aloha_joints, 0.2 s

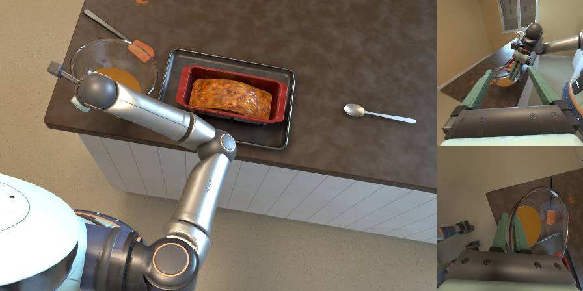R joints 71 12 -56 111 -121 96 16, 427 60 1083, 36 43 -83, 89 -42 17, 11. L joints 18 45 31 132 -67 78 -17, 347 202 1234, 44 -89 -16, -90 -44 -3, 80. Torso joints 376. Camera -8 -280 1995, 37 0 -93, 16 -99 6
[0.307, 0.784, 0.541, 2.312, -1.164, 1.366, -0.289, 1.00, 1.233, 0.207, -0.979, 1.943, -2.107, 1.682, 0.272, 0.14, 0.376]

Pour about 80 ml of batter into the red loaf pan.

[0.305, 0.784, 0.543, 2.315, -1.164, 1.367, -0.287, 1.00, 1.241, 0.287, -0.877, 1.983, -2.064, 1.713, 0.354, 0.00, 0.376]
